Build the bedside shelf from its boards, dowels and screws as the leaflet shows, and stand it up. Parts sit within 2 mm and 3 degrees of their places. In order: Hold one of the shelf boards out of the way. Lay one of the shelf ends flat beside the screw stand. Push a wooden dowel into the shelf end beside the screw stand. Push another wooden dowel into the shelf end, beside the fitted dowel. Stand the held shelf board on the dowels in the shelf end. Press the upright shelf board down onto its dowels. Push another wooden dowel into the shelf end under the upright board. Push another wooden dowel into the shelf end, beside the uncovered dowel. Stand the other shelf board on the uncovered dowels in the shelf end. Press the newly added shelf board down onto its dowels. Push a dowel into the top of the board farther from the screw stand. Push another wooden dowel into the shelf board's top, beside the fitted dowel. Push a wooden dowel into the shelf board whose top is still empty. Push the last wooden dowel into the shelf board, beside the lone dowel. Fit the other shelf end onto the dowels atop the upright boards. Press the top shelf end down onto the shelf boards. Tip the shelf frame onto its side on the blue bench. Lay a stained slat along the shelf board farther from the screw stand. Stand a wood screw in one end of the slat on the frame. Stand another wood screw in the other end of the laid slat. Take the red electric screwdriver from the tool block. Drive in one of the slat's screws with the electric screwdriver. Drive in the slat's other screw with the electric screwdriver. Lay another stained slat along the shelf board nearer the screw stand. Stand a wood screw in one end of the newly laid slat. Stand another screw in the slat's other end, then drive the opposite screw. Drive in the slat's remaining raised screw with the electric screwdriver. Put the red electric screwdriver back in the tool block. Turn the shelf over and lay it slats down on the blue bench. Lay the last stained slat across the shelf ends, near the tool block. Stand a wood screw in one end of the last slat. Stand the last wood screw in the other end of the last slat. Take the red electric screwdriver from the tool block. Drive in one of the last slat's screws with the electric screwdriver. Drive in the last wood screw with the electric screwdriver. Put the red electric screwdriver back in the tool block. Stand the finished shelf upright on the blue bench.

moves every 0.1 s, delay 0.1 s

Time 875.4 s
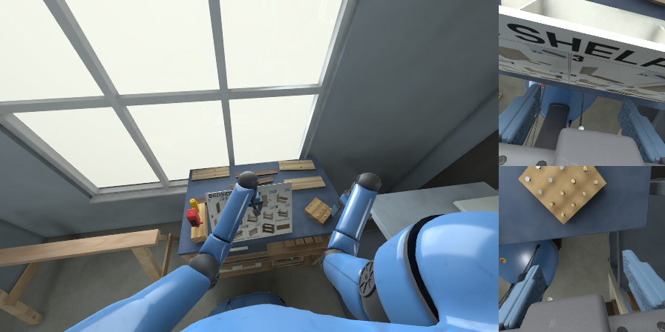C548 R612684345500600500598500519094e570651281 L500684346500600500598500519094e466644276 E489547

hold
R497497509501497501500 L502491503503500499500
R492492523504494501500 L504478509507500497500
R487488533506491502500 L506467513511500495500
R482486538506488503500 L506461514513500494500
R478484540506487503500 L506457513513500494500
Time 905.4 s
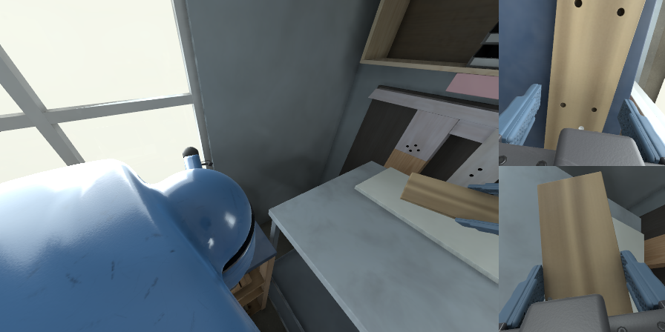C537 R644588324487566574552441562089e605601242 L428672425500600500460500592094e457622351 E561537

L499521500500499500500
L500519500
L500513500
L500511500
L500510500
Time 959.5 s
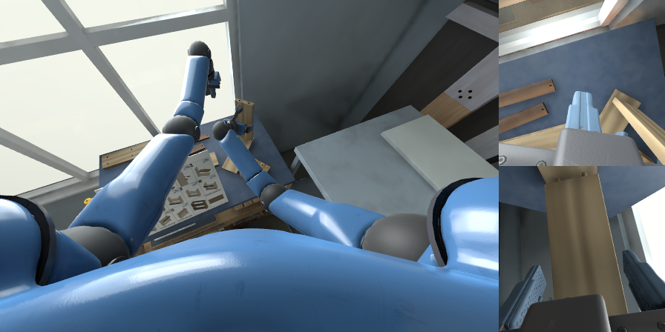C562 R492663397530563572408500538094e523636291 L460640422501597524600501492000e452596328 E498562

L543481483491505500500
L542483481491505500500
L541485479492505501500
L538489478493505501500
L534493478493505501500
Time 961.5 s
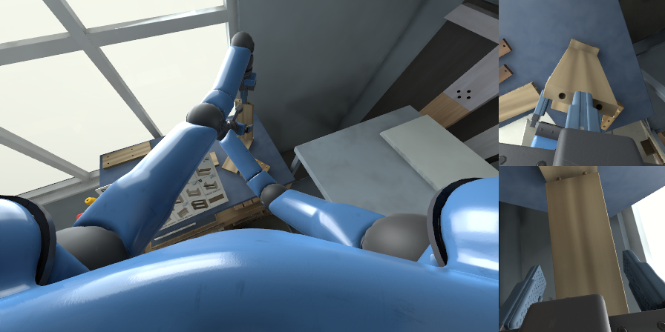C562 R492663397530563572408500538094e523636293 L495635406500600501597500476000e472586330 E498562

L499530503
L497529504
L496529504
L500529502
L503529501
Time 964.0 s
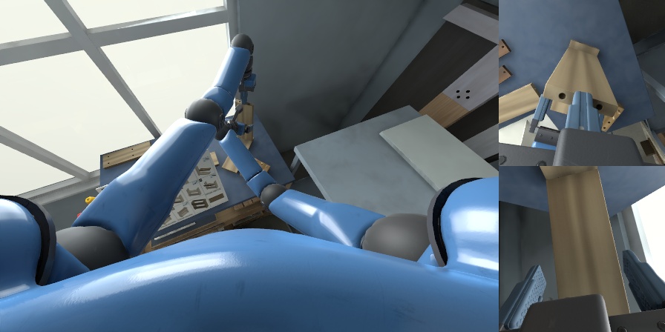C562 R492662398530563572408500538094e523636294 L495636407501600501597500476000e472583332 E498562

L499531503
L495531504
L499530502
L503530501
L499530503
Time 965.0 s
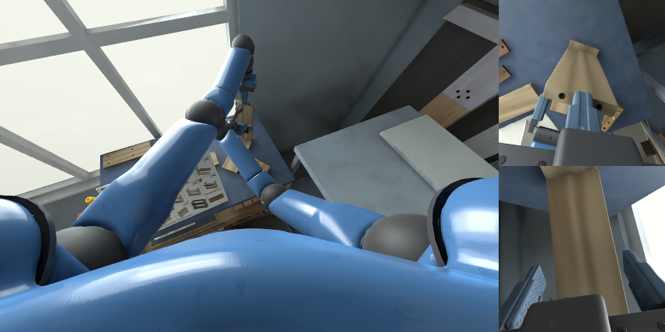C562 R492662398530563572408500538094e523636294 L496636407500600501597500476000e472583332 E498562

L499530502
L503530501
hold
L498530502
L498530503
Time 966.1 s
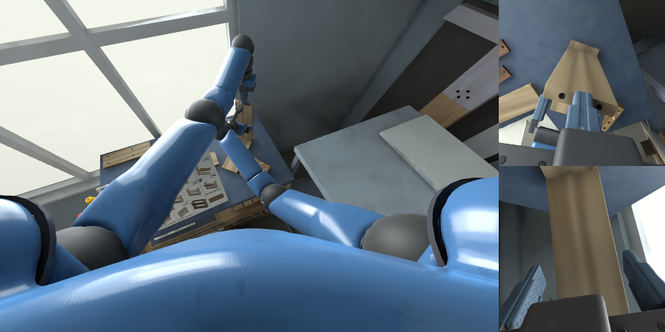C562 R492662398530563572408500538094e523636294 L495637407500600501597500476000e472583332 E498562

L503526501
L499526502
L495526504
L499526502
L503526501
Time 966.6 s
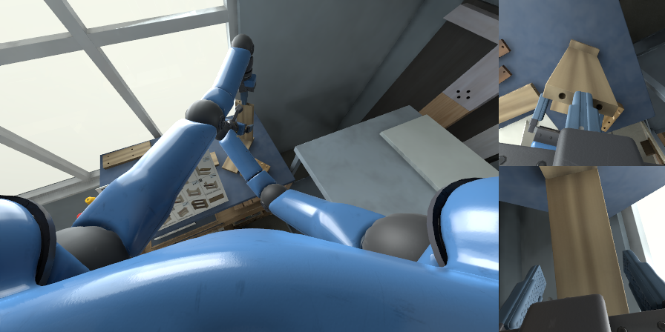C562 R492662398530563572408500538094e523636294 L495637407501600501597500476000e472583332 E498562

L499526503
L495526504
L499526502
L503527501
L500527502
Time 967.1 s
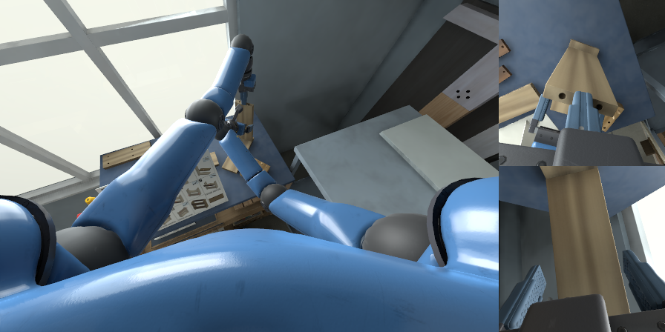C562 R492662398530563572408500538094e523636294 L495637407500600501597500476000e472583332 E498562

L495527504
L498527502
L503527501
L500527503
L495527504
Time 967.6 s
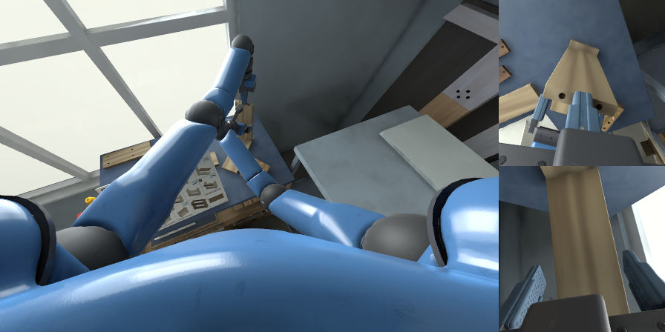C562 R492662398530563572408500538094e523636294 L496637407500600501597500476000e472584331 E498562

L498527502
L503527501
L500527502
L495527504
L498528502
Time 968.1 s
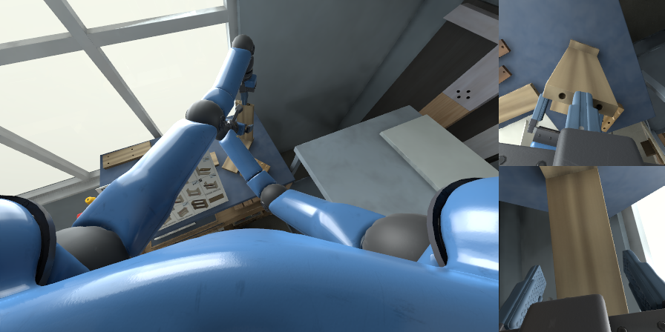C562 R492662398530563572408500538094e523636293 L496637407500600501597500476000e472584331 E498562

L503528501
L500528502
L495528504
L498528502
L503528501
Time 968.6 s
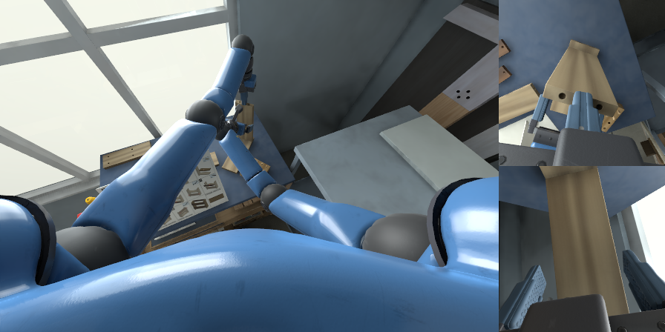C562 R492662398530563572408500538094e523636294 L495637407500600501597500476000e472583332 E498562

L500528502
L495528504
L498528502
L503528501
L500528502
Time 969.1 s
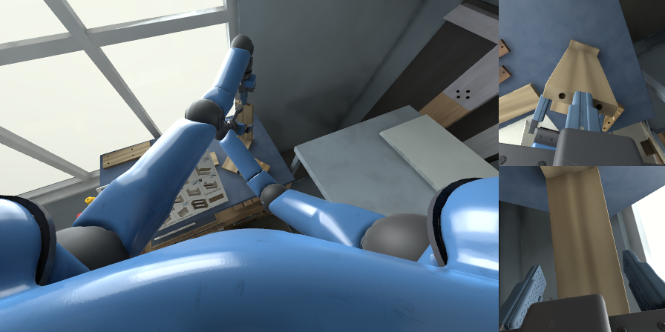C562 R492662398530563572408500538094e523636294 L495637407500600501597500476000e472584332 E498562

L495528504
L498528502
L503528501
L500527502
L495527504
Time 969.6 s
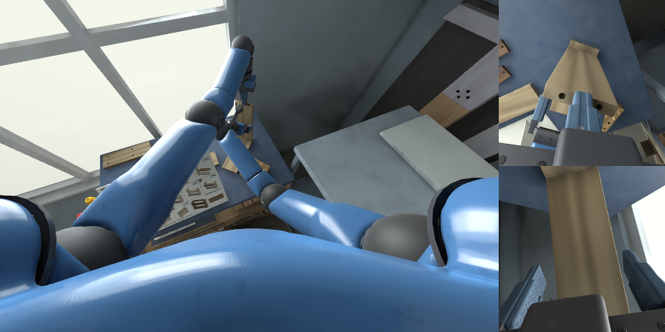C562 R492662398530563572408500538094e523636294 L496637407500600501597500476000e472584332 E498562

L498527503
L503527501
L500527502
L495527504
L498527502
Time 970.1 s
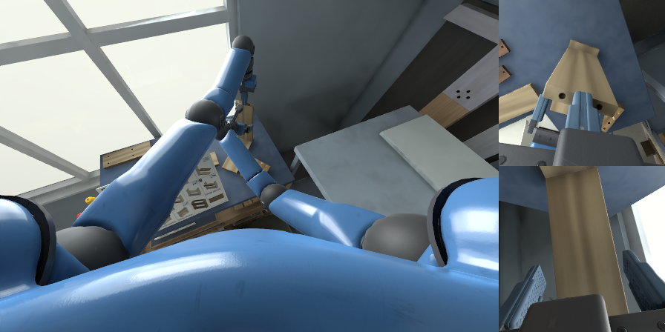C562 R492662398530563572408500538094e523636293 L496637407500600501597500476000e473583331 E498562

L503527500
L502527501
L499527502
L498527503
hold
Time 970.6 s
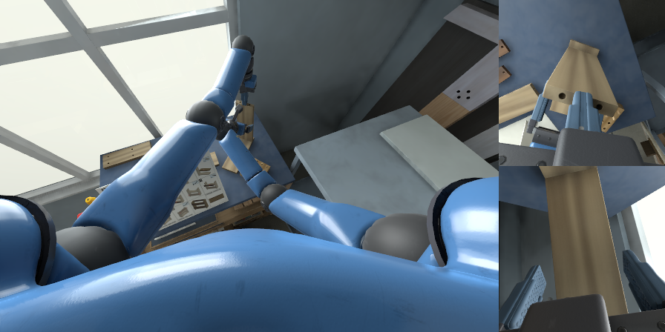C562 R493662398530563572408500538094e523636293 L496637406500600501597500476000e473584331 E498562

hold
hold
L497525503
L496523504
L499523502
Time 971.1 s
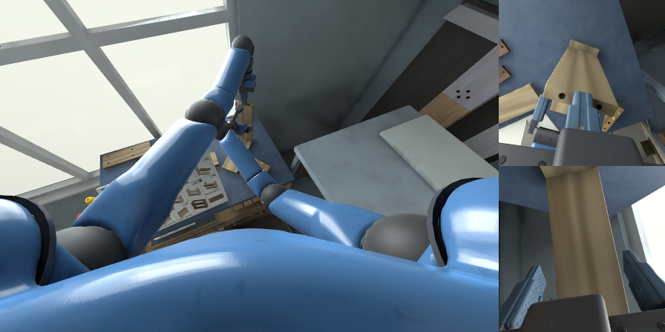C562 R492662398530563572408500538094e523636294 L495637407500600501597500476000e472583331 E498562

L503524501
L500524502
L495525503
L499526502
L503526501
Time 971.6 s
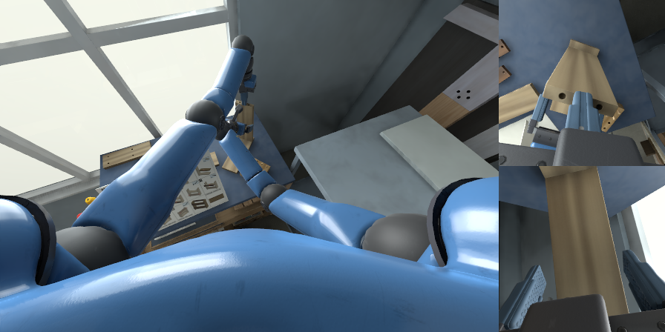C562 R492662398530563572408500538094e523636293 L495637407501600501597500476000e472584331 E498562

L499526502
L495527504
L499527502
L503527500
L502527501
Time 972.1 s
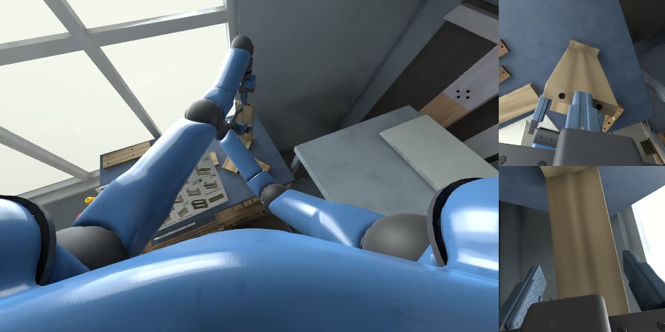C562 R492662398530563572408500538094e523636294 L495637407500600501597500476000e472584332 E498562

L499526503
L498526502
hold
hold
hold
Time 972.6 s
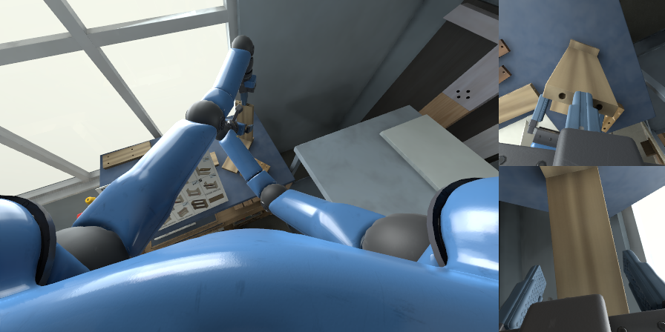C562 R492662398530563572408500538094e522636293 L495637407500600501597500476000e472584331 E498562

L497525503
L496523504
L499523502
L503523501
L499524502
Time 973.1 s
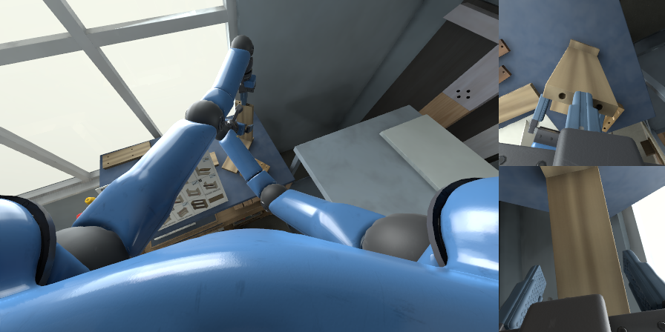C562 R492662398530563572408500538094e522636293 L495637406500600501597500476000e472584331 E498562

L496525503
L499525502
L503526501
L499526502
L495526503
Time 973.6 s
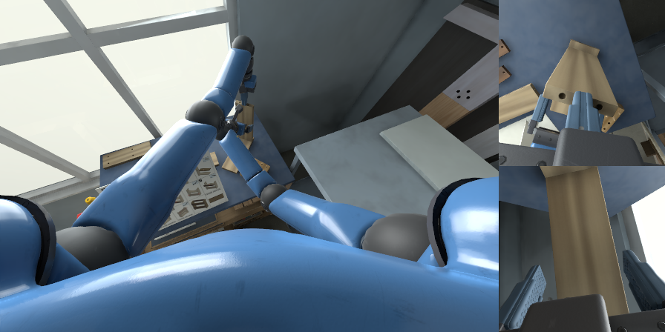C562 R492662398530563572408500538094e523636293 L496637406500600501597500476000e472584331 E498562

L499526502
L503526501
L502526501
L499526502
hold
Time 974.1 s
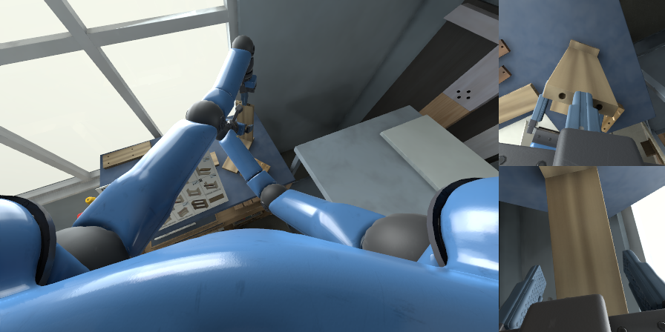C562 R493662398530563572408500538094e523636293 L496637406500600501597500476000e473584331 E498562

L499526502
hold
hold
L497524503
L496523504
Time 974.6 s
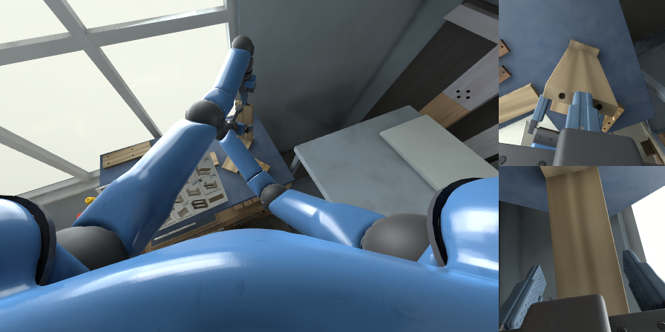C562 R492662398530563572408500538094e523636293 L495637407500600501597500476000e472584331 E498562

L500523502
L503523501
L499524502
L496524503
L499525502
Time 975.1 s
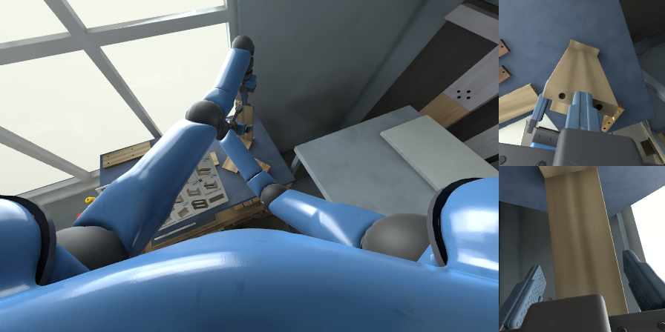C562 R493662398530563572408500538094e523636293 L496637406500600501597500476000e473584331 E498562

L502525501
L499526502
L496526503
L499526502
L503526501
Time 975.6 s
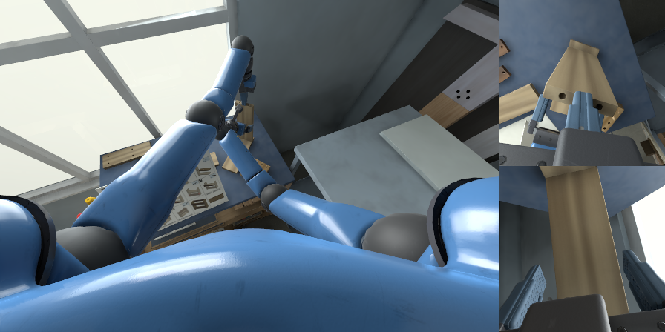C562 R492662398530563572408500538094e523636294 L495637407500600501597500476000e472584331 E498562

L502526501
L499526502
hold
L499526502
hold
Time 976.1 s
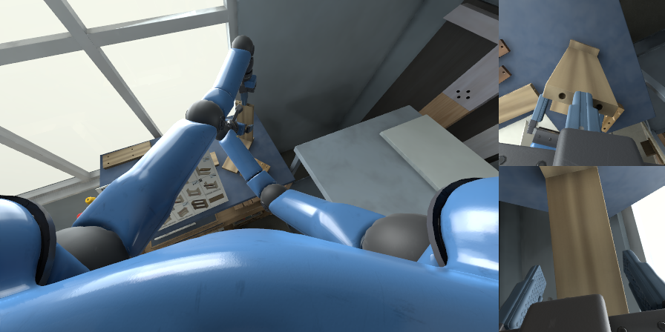C562 R492662398530563572408500538094e523636293 L495637407500600501597500476000e472584331 E498562

hold
L499519501
L499512500
L500505500
L500497499
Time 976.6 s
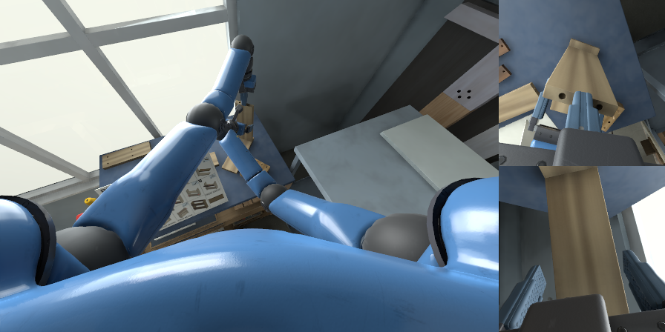C562 R492663397530563572408500538094e523636292 L495637405500600500597500476000e472586329 E498562

L500484498
L500473498
L500480498
hold
hold
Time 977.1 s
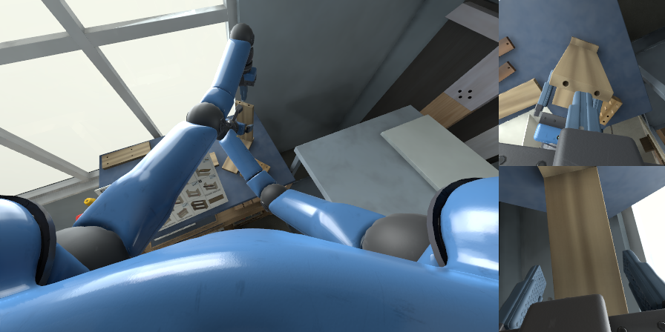C562 R492663397530563572408500538094e523636292 L495629404500600500597500476000e472585329 E498562

hold
hold
L500500500
R502502493498501501460
R505506483494502503460
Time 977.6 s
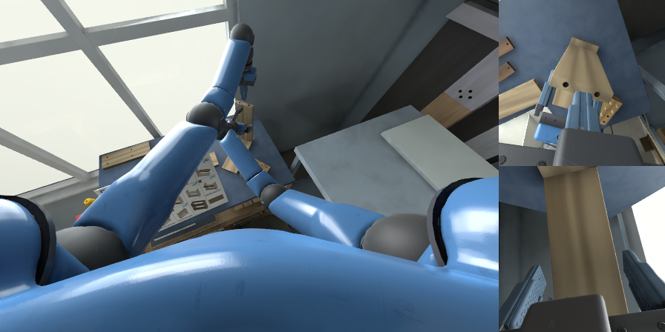C562 R493663396530564571408500538094e523636291 L495630404500600500597500476000e472585328 E498562

R507511474490503505460
R509514469488503507460
R509515467487503507460
R509517464486502507460
R508517462485502507468
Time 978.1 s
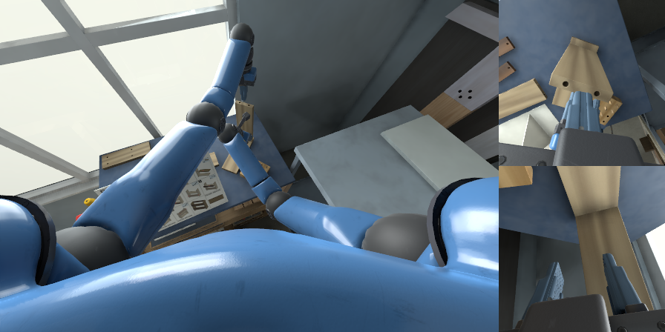C562 R497670381525580555410498543042e527640286 L495629404500600500597500476000e472585329 E498562

R508517461484502508500
R508517461485502508500
R508517461485502507500
R509516462485503507500
R509515462485503507500
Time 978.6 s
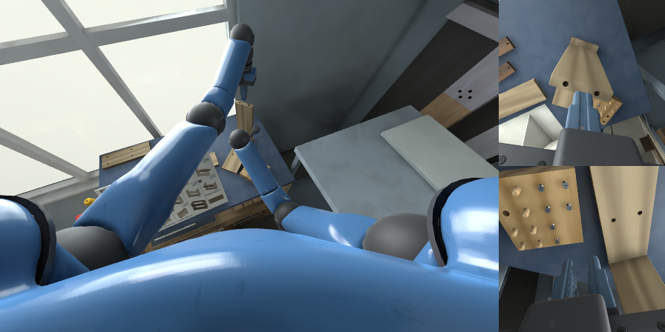C562 R501679359513595529412498547017e535645279 L495630404500600500597500476000e472585329 E498562

R508514464485503507500
R507513467486503507500
R507511470488503506500
R506509475490502504500
R504506483493502503500
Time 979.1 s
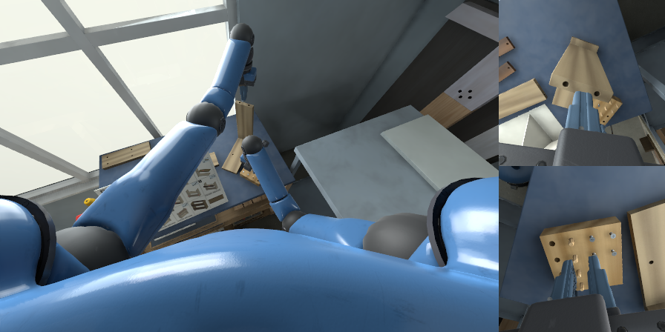C562 R505686341502600505415499552017e541649272 L495630404500600500597500476000e472585329 E498562

R502503492
hold
hold
R500509501
R500517501
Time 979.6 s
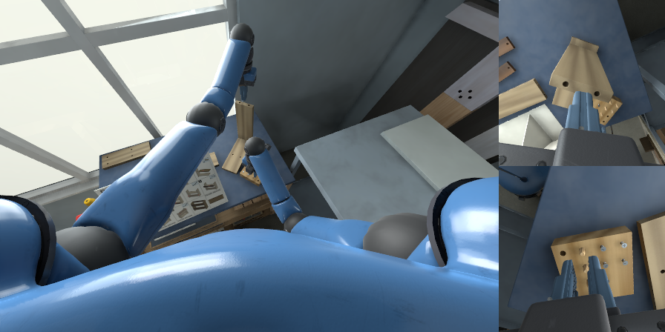C562 R506688338500600500415500553017e543650270 L495630404500600500597500476000e472585329 E498562

R500518500
R500516500
R500514500
R500510500
R500505500
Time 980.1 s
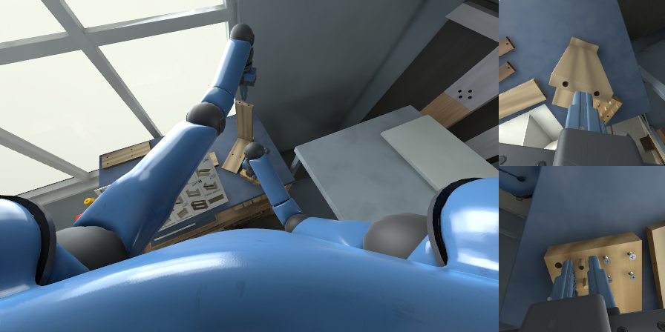C562 R506697338500600500415500553017e543650269 L495630404500600500597500476000e472585329 E498562

hold
hold
R500500499500499500482
hold
hold
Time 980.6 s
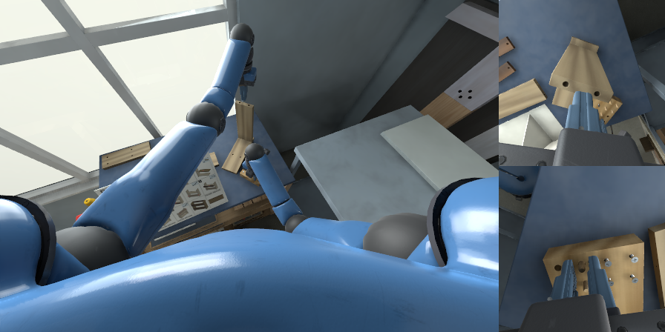C562 R506698338500600500415500552017e544650269 L495630404500600500597500476000e472585329 E498562

R500499500
hold
hold
R500498500
R500490500
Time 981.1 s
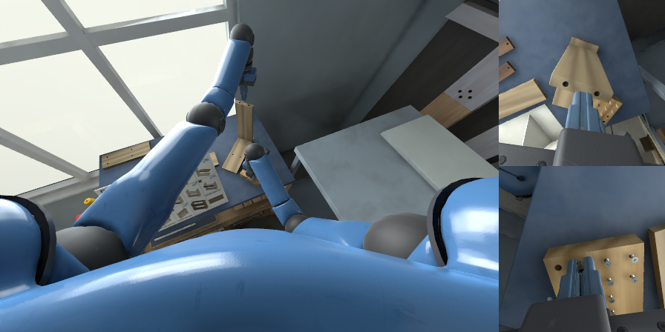C562 R506697338500600500415500552006e544650269 L495630404500600500597500476000e472585329 E498562

R500482500
R500478500
R500479499
R500487499
hold
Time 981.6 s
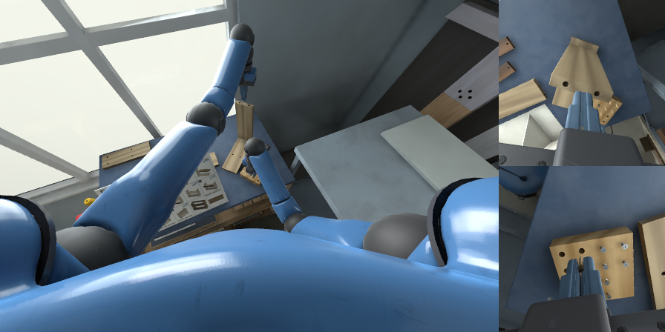C562 R506688338500600500415500552006e543650270 L495630404500600500597500476000e472585329 E498562

hold
hold
R493498513500506500500
R486496526500512500500
R484494530500514500500
R484494529500516500500
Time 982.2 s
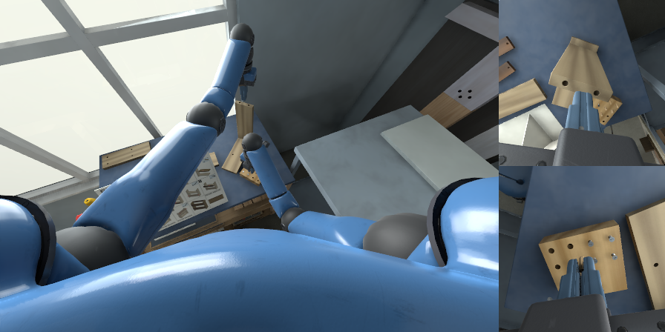C562 R503687344500600500420500560006e539647276 L495629404500600500597500476000e472585329 E498562

R485494527500517501500
R486493525500518501500
R489494521500518500500
R491496518501518500500
R492497515501518500500
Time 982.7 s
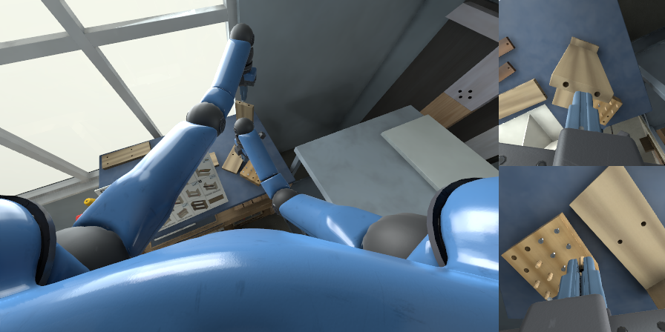C562 R495684360500600499447501585006e532639291 L495630404500600500597500476000e472585329 E498562

R493498513500518500500
R494500510500518500500
R495501508500518500500
R496502507500518500500
R497503506500518500500
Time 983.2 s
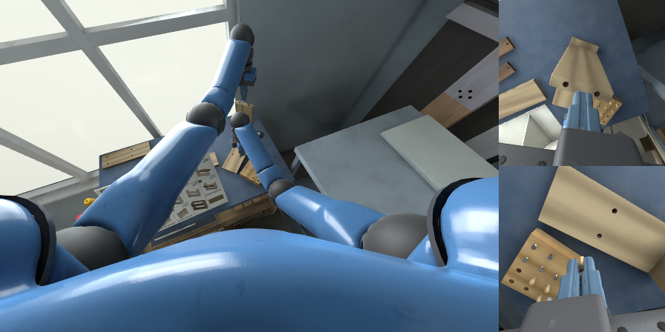C562 R492684365500600499476501597006e529635296 L495630404500600500597500476000e472585328 E498562

R498504504500518500500
R498505503501518500500
R499506502501518500500
R499506501500518500500
R499506501500518500500
